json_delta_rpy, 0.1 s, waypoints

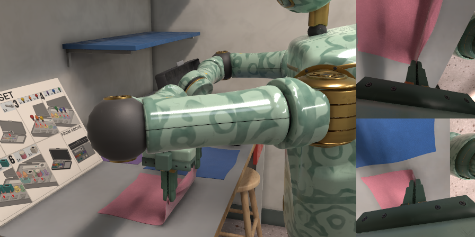R 402 -81 65, 0 0 -100, -100 0 0, 3. L 406 115 64, 0 1 -100, -100 1 0, 2. Base. Camera 135 863 469, 30 -91 -27, -95 -31 -1

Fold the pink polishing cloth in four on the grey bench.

{"right": {"position": {"x": 18.1, "y": -0.9, "z": 10.3}, "rotation": {"roll": 0.3, "pitch": -0.2, "yaw": 0.0}, "grip": 0.05}, "left": {"position": {"x": 18.2, "y": -1.0, "z": 10.5}, "rotation": {"roll": 0.0, "pitch": -0.1, "yaw": 0.0}, "grip": 0.00}, "base": {"forward": -0.3, "left": 0.0, "turn_left": 0.0}}
